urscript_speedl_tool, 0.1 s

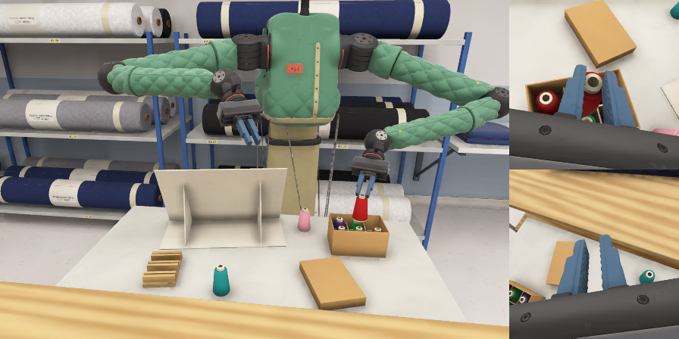R -4 243 853, 37 58 -73, -89 0 -45, 14. L 342 453 990, -38 59 -71, -88 0 47, 19. Base. Camera 653, 0 36 93, 100 0 0

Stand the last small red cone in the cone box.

speedl(in_tool([0.000, 0.000, 0.000, 0.00, 0.00, 0.00]), a=5) # right
rq_move(223) # right
speedl(in_tool([-0.083, -0.104, -0.109, 0.28, 0.01, -0.21]), a=5) # left
rq_move(255) # left
set_base([0.000, 0.000, 0.00])
